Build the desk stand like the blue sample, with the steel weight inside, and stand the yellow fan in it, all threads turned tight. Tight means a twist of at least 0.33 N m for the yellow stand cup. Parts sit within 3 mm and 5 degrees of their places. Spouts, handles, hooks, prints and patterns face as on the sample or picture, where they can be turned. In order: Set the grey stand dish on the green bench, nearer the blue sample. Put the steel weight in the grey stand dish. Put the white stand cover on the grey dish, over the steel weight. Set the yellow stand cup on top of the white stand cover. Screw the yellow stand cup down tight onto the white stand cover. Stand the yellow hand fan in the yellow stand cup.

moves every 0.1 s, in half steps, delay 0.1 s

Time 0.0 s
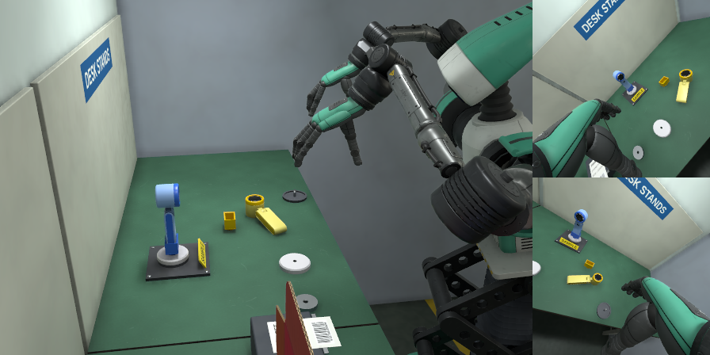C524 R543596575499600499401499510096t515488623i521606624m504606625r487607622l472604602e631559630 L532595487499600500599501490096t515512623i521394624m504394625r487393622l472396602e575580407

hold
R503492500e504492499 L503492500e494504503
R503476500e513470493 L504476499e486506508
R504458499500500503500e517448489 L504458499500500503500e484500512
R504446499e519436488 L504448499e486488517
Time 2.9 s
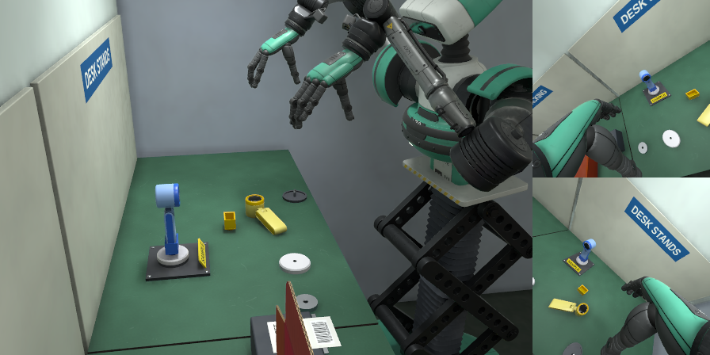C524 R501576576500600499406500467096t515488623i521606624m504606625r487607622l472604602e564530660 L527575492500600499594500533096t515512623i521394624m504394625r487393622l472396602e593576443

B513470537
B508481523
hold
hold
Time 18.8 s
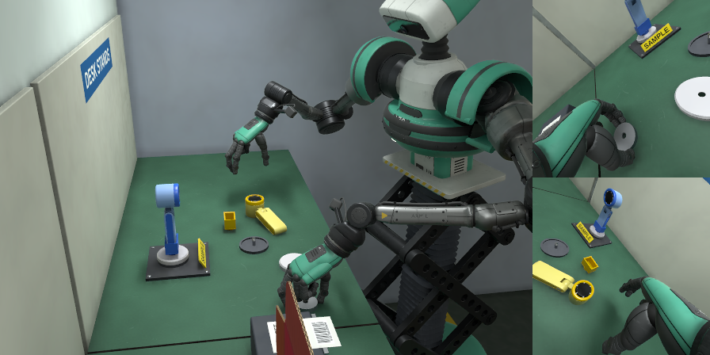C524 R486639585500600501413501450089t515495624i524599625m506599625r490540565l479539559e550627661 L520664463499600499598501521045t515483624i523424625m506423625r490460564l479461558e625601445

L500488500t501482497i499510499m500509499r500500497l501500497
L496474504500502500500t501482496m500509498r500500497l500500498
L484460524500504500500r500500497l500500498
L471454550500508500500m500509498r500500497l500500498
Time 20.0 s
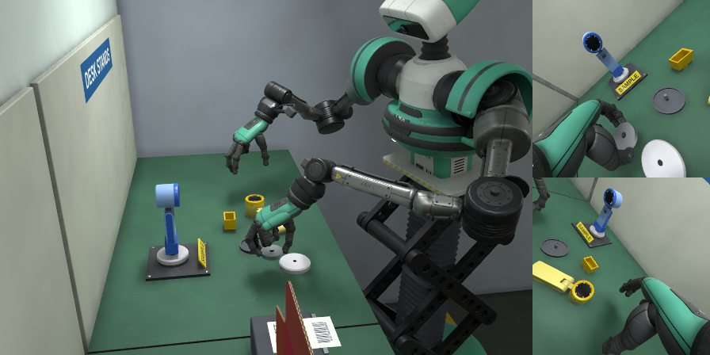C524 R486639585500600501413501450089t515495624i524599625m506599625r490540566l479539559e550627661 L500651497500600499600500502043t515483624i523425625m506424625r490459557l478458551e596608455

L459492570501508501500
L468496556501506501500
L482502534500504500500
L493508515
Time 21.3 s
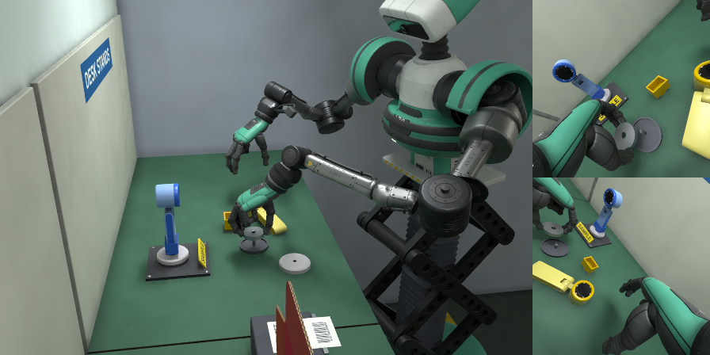C524 R486639585500600501413501450089t515495624i524599625m506599625r490540566l479539559e550627661 L491652517500600499600500496043t515483624i523425625m506424625r490457556l478458551e583611465

L499518525
L500516511
L501510504
hold
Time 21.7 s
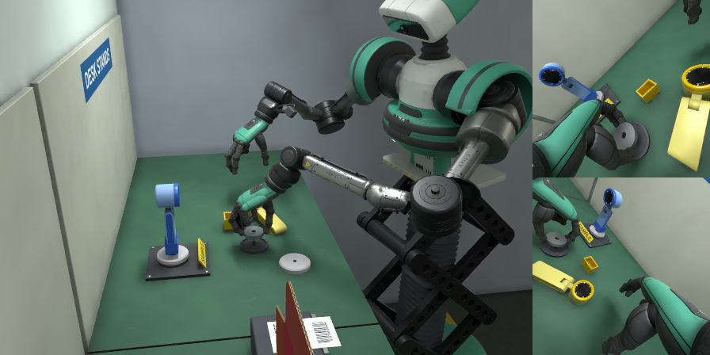C524 R486639585500600501413501450089t515495624i524599625m506599625r490540566l479539559e550627661 L491656521500600499600500496043t515483624i523425625m506424625r490457556l478458551e582613467

L501500499
hold
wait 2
L500504500
L500508500
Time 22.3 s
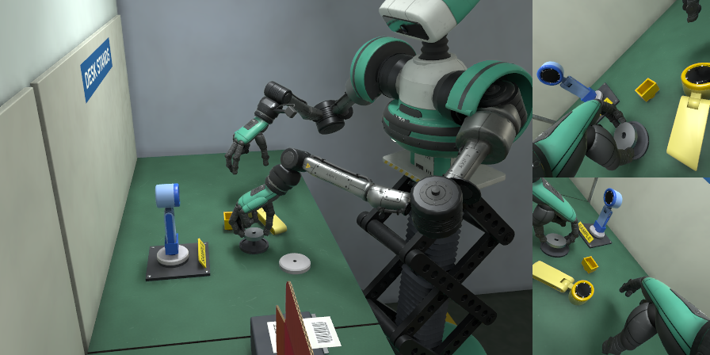C524 R486639585500600501413501450089t515495624i524599625m506599625r490540566l479539559e550627661 L491657521500600499600500496043t515483624i523425625m506424625r490457556l478458551e582613467

L500510500
L501510501
L501510501
L501510501
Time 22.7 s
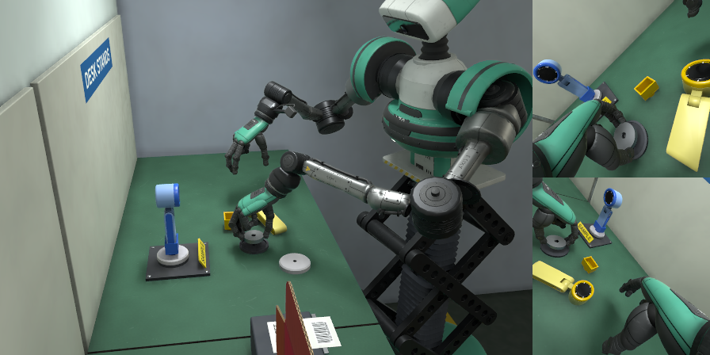C524 R486639585500600501413501450089t515495624i524599625m506599625r490540566l479539559e550627661 L491659521500600499600500496043t515483624i523425625m506424625r490457556l478458551e583614467

L500510500
L500510500
L500510500
L501510499
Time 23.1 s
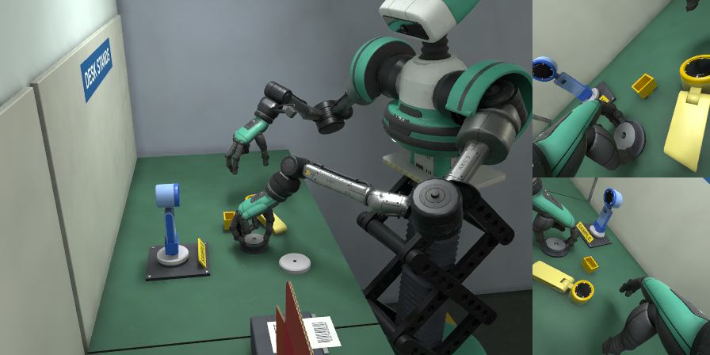C524 R486639585500600501413501450089t515495624i524599625m506599625r490540566l479539559e550627661 L491662521500600499600500496043t515483624i523425625m506424625r490457556l478458551e583615468

L501510499
L500498500
hold
hold
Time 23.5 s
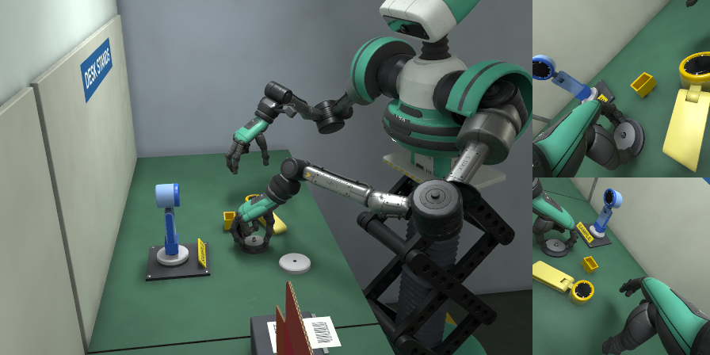C524 R486639585500600501413501450089t515495624i524599625m506599625r490540566l479539559e550627661 L491662521501600499600499496043t515483624i523425625m506424625r490457556l478458551e583615468

hold
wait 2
L501498499t502483497i499509499m499507498
Lt501492499i500504499m500503499
Lt500501500i500499500m501500500
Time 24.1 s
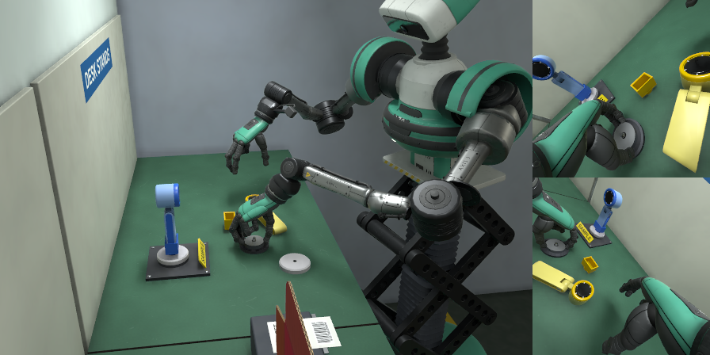C524 R486639585500600501413501450089t515495624i524599625m506599625r490540566l479539559e550627661 L491662521500600499600500496044t516483624i523424625m506424625r490457556l478458551e583615468

Lm500499500
Lt500501500i500498500m500498500
L500496500t500502500i500498500m500498500
L500484500t500504500i500496500m500496500
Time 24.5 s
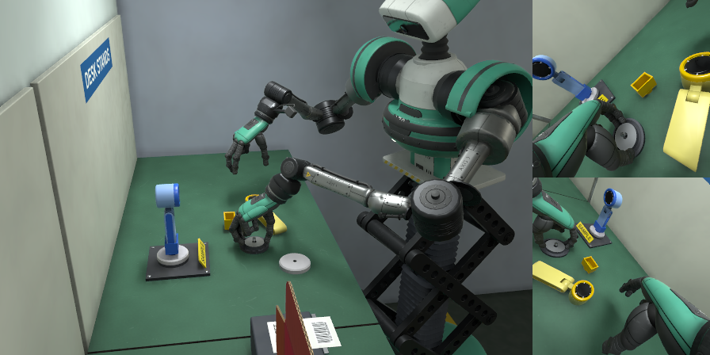C524 R486639585500600501413501450089t515495624i524599625m506599625r490540566l479539559e550627661 L491662521500600499600500496047t515485624i524423625m506422625r490457556l478458551e583615468

L501470499t500509500i500491500m500491500r500502503l500501501
L512452489500502500500t500513500i500486500m500487500r500503504l501502505
L526444475501504501500t500516500i500484500m500484500r500501505l500501504
L548460454501506501500t500517499i500483500m500483500r500501503l500501502
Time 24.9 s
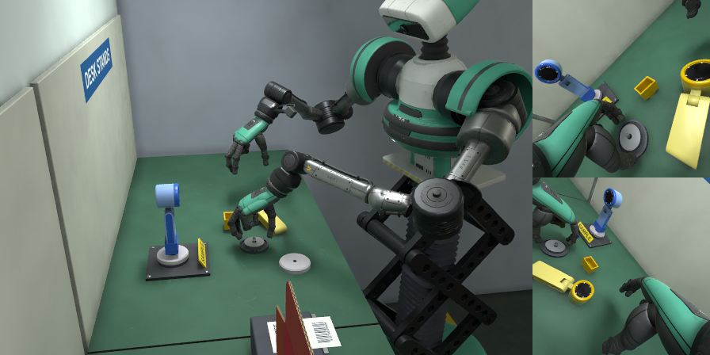C524 R486639585501600501413501450089t515495624i524599625m506599625r490540566l479539559e550627661 L492655520500600499600500495070t515496625i524410625m506411625r490459559l478460554e585612464

L566486439501506501500t500512499i500490500m500487500r500500502l500500502
L574500432500506500500i500495499r500500502
L569504434500506500500r500500502e585476449
L559506443501506499500r500500502l501500502e574472459
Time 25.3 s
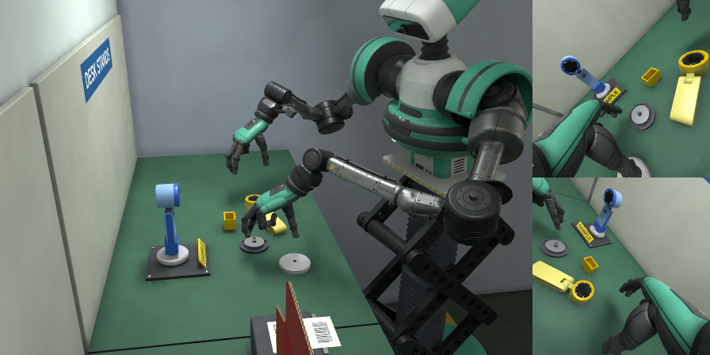C524 R486639585500600501413501450089t515495624i524599625m506599625r490540566l479539559e550627661 L506652507499600500600501491096t515511624i524398626m507396626r490459562l478460557e602609453

L549506456501504499500r500500502
L533504471500502500500r500500502
L519502482r500500502l500500501
L509500492
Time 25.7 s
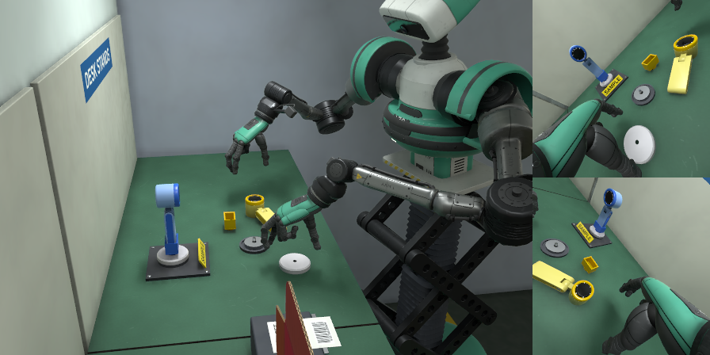C524 R486639585500600501413501450089t515495624i524599625m506599625r490540566l479539559e550627661 L515653499498600500599502489096t515511624i523400626m507395626r490459565l479460558e612606448

L503500497l500501501
hold
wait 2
L501508504t500493501i500501499m500505500
L501518507i500501499m500510500
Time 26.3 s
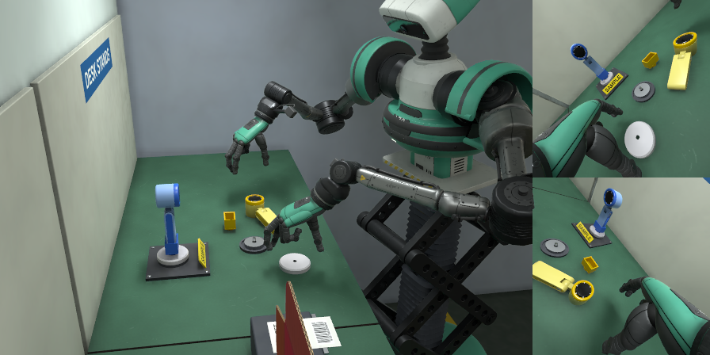C524 R486639585500600501413501450089t515495624i524599625m506599625r490540566l479539559e550627661 L515653498499600500599501489096t515510624i523400626m507396626r490460566l478461560e612606448

L501532510t500494500i500499499m500504500
L501540510t500496500m500504500
L501542507i501496498m500502500
L501536504i501495498
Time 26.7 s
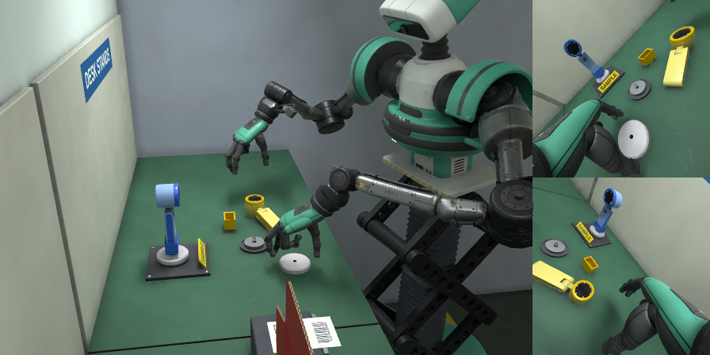C524 R486639585500600501413501450089t515495624i524599625m506599625r490540566l479539559e550627661 L516660500499600500599501489083t515502624i523405627m506403626r490460566l478461560e612609450

L501524501t500495501
L500514500t499500500i500493498
Lt500501500i500496498
hold
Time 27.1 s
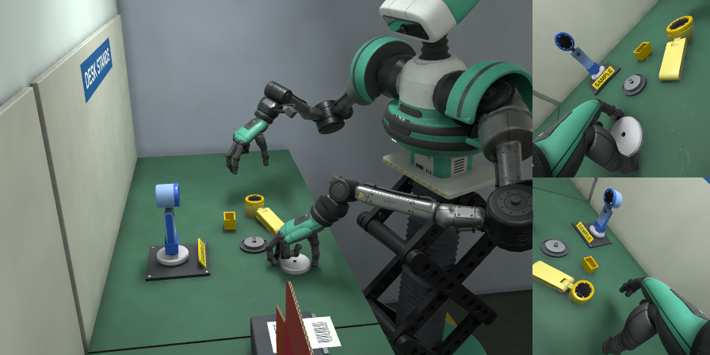C524 R486639585500600501413501450089t515495624i524599625m506599625r490540566l479539559e550627661 L516665500498600500599502489081t515500625i523403627m506405625r490460566l478461560e612610451

hold
L503504500t500495500i500503499m500506500
Lt500490500i500504498m500511500
Lt500497500i500497499m500501500
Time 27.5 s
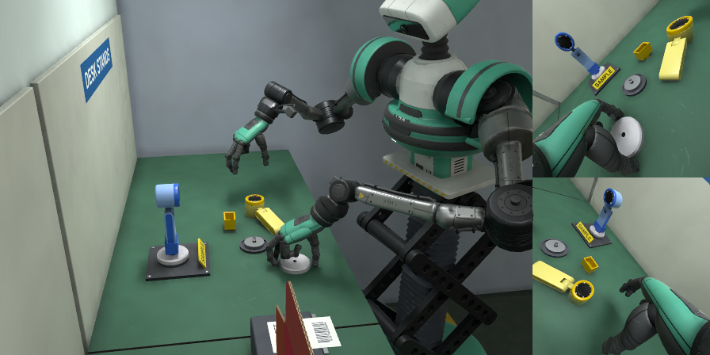C524 R486639585500600501413501450089t515495624i524599625m506599625r490540566l479539559e550627661 L516665500498600500599502489076t515499625i523407627m506409625r490460566l478461560e613610450

Lt500491500i500497500m500504500r500500499l500499499
Lt501487500i500501500m500506499r500500497l501500497
L501502499l501499497
L500488500i500503500r500500497
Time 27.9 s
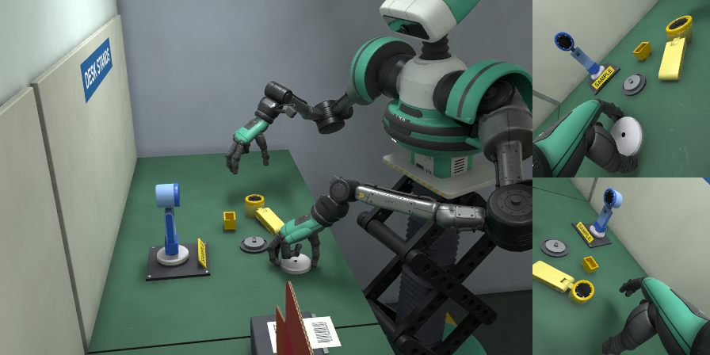C524 R486639585500600501413501450089t515495624i524599625m506599625r490540566l479539559e550627661 L516665500499600500599501489071t515495625i523407626m506411625r490460564l479461557e613610450

L493472501500500500500t500488500i500502500m500507500r500500497l501500498
L469452511m500508500l500500498
L443444521t499490500r500500497l500500498
L420450529i500502500m500510499l500500498
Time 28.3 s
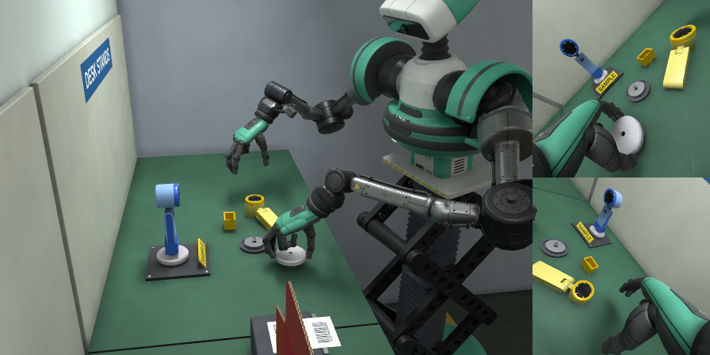C524 R486639585500600501413501450089t515495624i524599625m506599625r490540566l479539559e550627661 L510656502499600500599501489069t516493625i523408626m506410625r490460560l479460555e606610452

L410462533500500497500r500499497l500499498e407496536
L416476531e416494536
L433484525
L460498516r500499498l500499498
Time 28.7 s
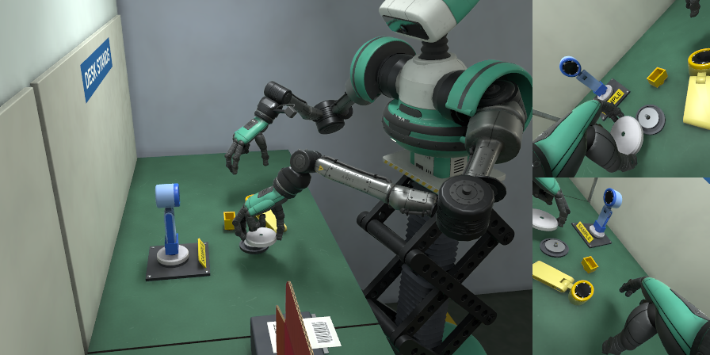C524 R486639585501600501413501450089t515495624i524599625m506599625r490540566l479539559e550627661 L493651509501600500599499489069t515493625i523409626m506411625r490459558l479459553e589609459

L481506507
L496508501
Lr499499499
hold
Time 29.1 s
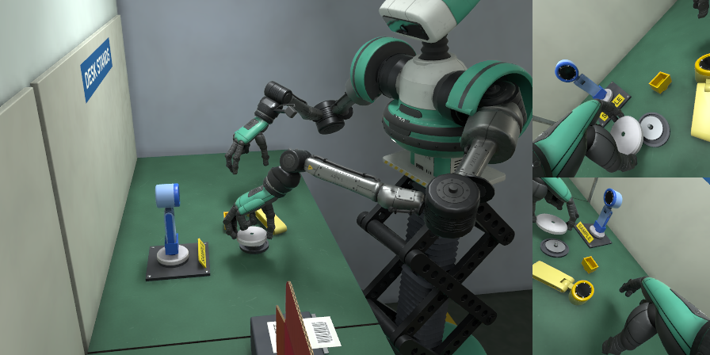C524 R486639585500600501413501450089t515495624i524599625m506599625r490540566l479539559e550627661 L491651510500600500599500489069t515493625i523409626m506411625r490458556l478458551e587609461

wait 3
L501500499
hold
hold
L500500500
hold
hold
L500500508
L501502518
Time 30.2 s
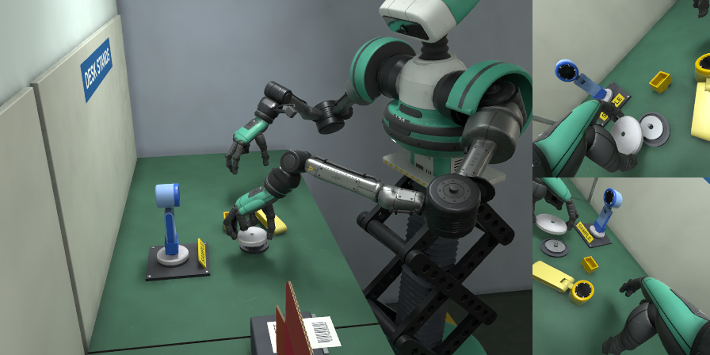C524 R486639585500600501413501450089t515495624i524599625m506599625r490540566l479539559e550627661 L491652509500600500599500489069t515493625i523409626m506411625r490457556l478458551e587610461

L502504531
L503506541500500503500
L503510544
L503516541500500503500
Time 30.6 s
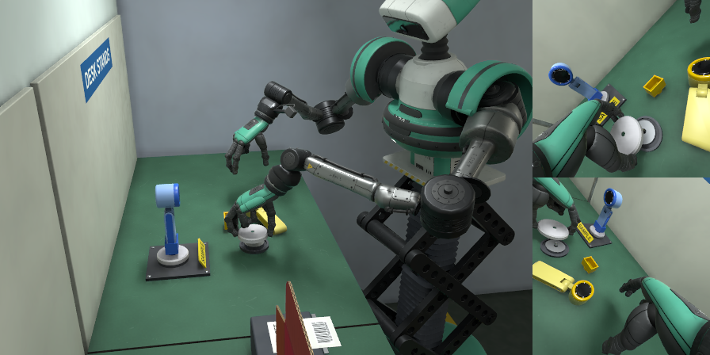C524 R486639585500600501413501450089t515495624i524599625m506599625r490540566l479539559e550627661 L491653516499600500599501489069t515493625i523409626m506411625r490457556l478458551e585612464

L501520527
L501524513
L501520501501500501500
L501512499
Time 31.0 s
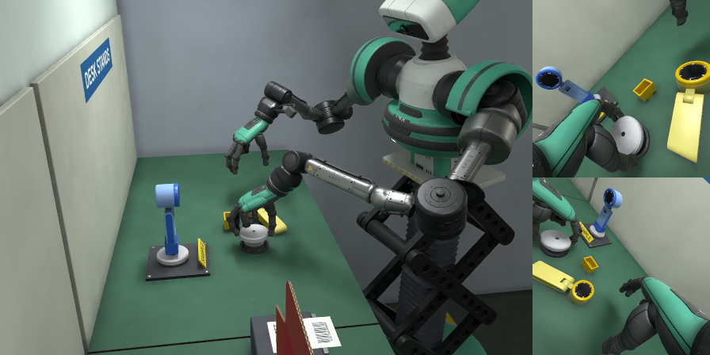C524 R486639585500600501413501450089t515495624i524599625m506599625r490540566l479539559e550627661 L491658521498600500599502489069t515493625i523409626m506411625r490457556l478458551e585614466

L501504499
hold
Lt498490499r500499500
L500500500
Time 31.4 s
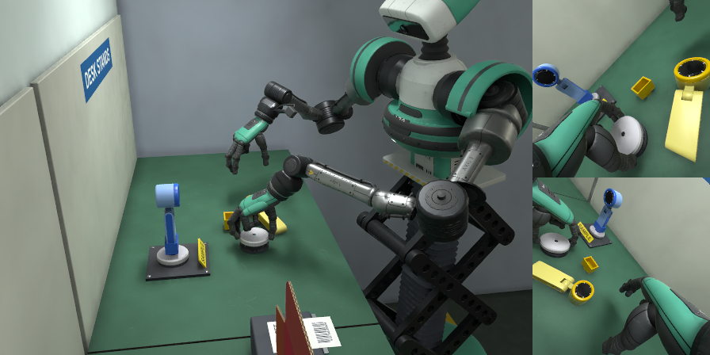C524 R486639585500600501413501450089t515495624i524599625m506599625r490540566l479539559e550627661 L491659521498600500599502489069t515493625i523409626m506411625r490457556l478458551e585615466

hold
L500504500
L500508500
L500512500t501489500
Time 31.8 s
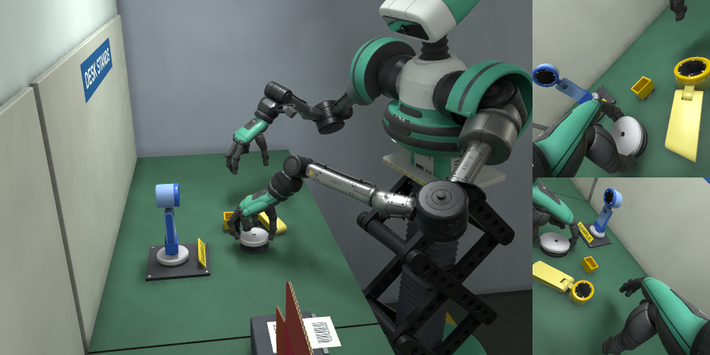C524 R486639585500600501413501450089t515495624i524599625m506599625r490540566l479539559e550627661 L491659521498600500599502489069t514493624i523409626m506411625r490457556l478458551e585615466

L500512500
L500512500
L500510500
L500510500
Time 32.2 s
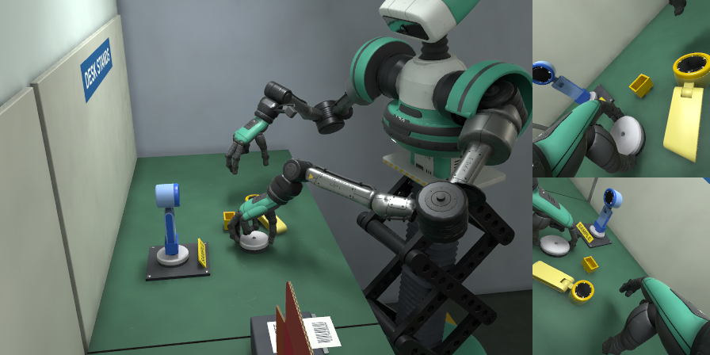C524 R486639585500600501413501450089t515495624i524599625m506599625r490540566l479539559e550627661 L491662521498600500599502489069t515493624i523409626m506411625r490457556l478458551e585616467

L500510500
hold
L500498500
hold
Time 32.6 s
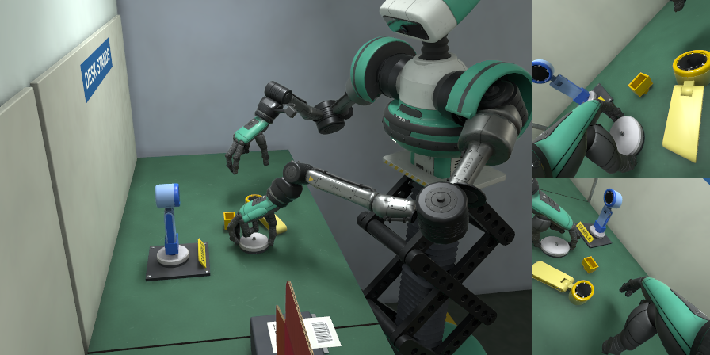C524 R486639585500600501413501450089t515495624i524599625m506599625r490540566l479539559e550627661 L491663521497600500599503489068t515493624i523409626m506411625r490457556l478458551e585616467

hold
hold
L503500500
hold
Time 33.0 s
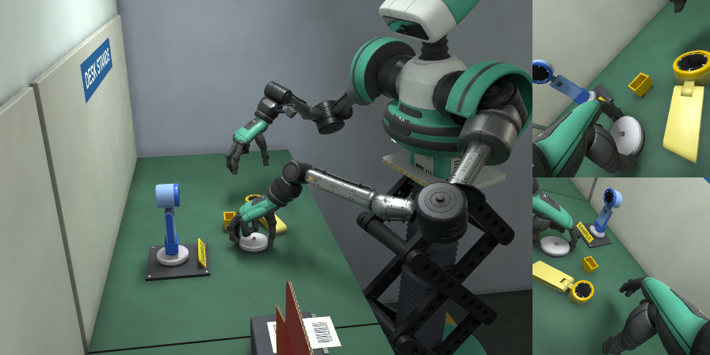C524 R486639585500600501413501450089t515495624i524599625m506599625r490540566l479539559e550627661 L491663521498600500599502489068t515493624i523409626m506411625r490457556l478458551e585616467

R499500493500496500500t500506500i500495500m500494500 Lt500495500i500501500m500505500
R493504479500490500500 L500498500t500501500i500499500m500501500
R487510460500476500500t500505500i500495500m500494500 Lm500499500
R479514440500456500500t500505500i500495500m500495500 Lt500501500i500498500m500498500
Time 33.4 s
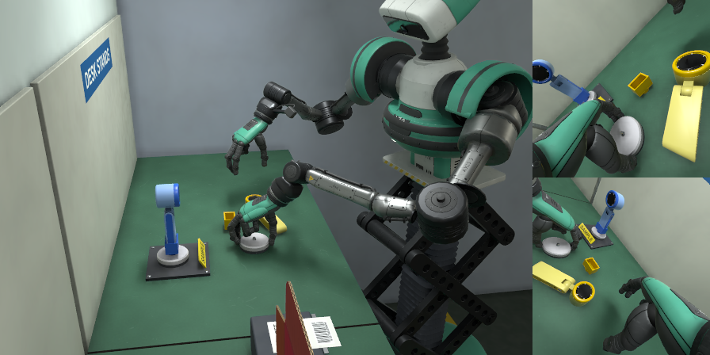C524 R485640582500600501416501446079t515500624i524594625m506593625r490540566l479539559e547627659 L491662521498600500599502489071t515495624i523409626m506410625r490457556l478458551e585616467

R476514429499442499500t500503500i500499500m500498500 Lt500502500i500497500m500498500
R476514429499436499500t500508500i500497500m500496500r500500499l500500499 Lt500503500i500497500m500497500
R479514432497434500500t500501500i500499500m500499500r500500501l500500501 L500490500t500510500i500494500m500493500r500502503l500501503
R479514432497434500500t500505500i500496500m500497500r499500500l501500500 L500476500i500493499r500501503
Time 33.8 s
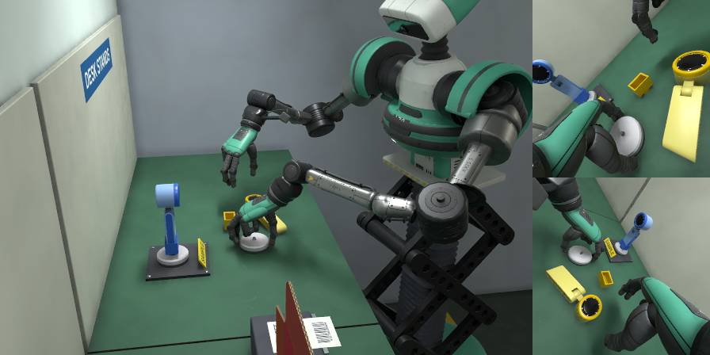C524 R480643568501600502446502416069t515506624i524590625m506589625r490540565l478539559e537626649 L491662521498600500599502489077t515497624i523405626m506407625r490457556l478458551e585616467

R477514433497434500500t500498500i500499500m500501500r500500501l500500501 L504458490500498500500r500502506l501502506
R477514433497434500500 L510442473500496500500i500499499r500500504
R480514433497442500500i500501500 L522442451500492500500i500502500r500500502l500500503
R482512437500452500500 L536456424499486499500r500500502l500500502
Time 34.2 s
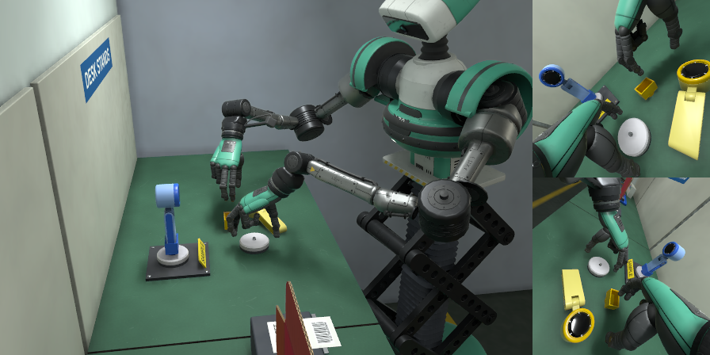C524 R475646554501600501490501400069t515505624i524589625m506589625r490540566l478539560e527624634 L493653518497600500600503491090t515506624i523400625m507402625r490459562l479461557e588612462

R485510450500466500500 L544472410500484497500r500500502
R489506466499480501500 L544478405500482497500e563474453
R495504483499490501500 L544480405499480499500r500500502l501500501e566470456
R497500494 L544480405499480499500
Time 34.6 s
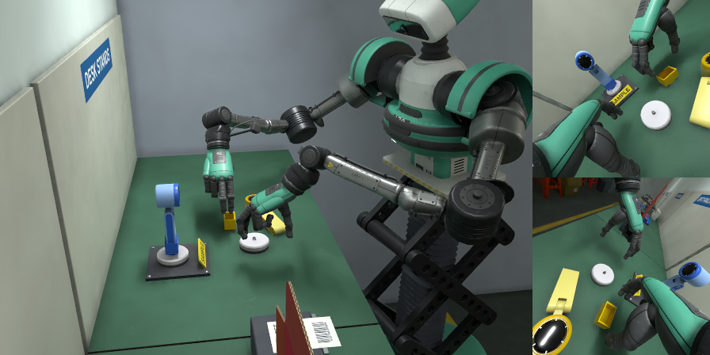C524 R472648544501600501513501401070t515505624i524589625m506590625r490540566l478539560e522621624 L501647498498600500600502503089t515506624i523401625m507402625r490459564l478461559e601607452

R500500500 L546484406500480497500r500501501
L546484403500480497500r500501501
L544482405499480499500
L543482406499482499500
